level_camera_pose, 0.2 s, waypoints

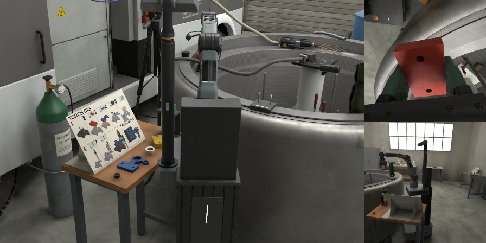R 137 665 2201, 0 100 0, -28 0 96, 56. Base. Camera 1949, 1 43 90, 100 -1 0
R534666800500600500472500596056 B500500500

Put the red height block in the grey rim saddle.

R548665797501600499487501599046
